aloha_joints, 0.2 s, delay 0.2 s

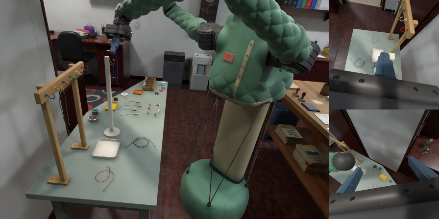R joints 69 111 -18 131 -83 82 32, 429 -559 1498, 77 -16 -62, -10 -99 14, 110. L joints 121 -13 -107 88 -94 101 130, 679 -305 1230, 59 45 -67, 60 -80 -1, 0. Torso joints 712. Camera 1122 489 1461, -61 -62 -50, -74 67 7
[2.119, -0.226, -1.860, 1.531, -1.633, 1.770, 2.270, 0.00, 1.199, 1.941, -0.321, 2.292, -1.444, 1.432, 0.552, 1.00, 0.712]

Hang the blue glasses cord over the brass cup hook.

[2.119, -0.246, -1.851, 1.534, -1.623, 1.780, 2.292, 0.00, 1.197, 1.939, -0.318, 2.293, -1.445, 1.433, 0.553, 1.00, 0.712]
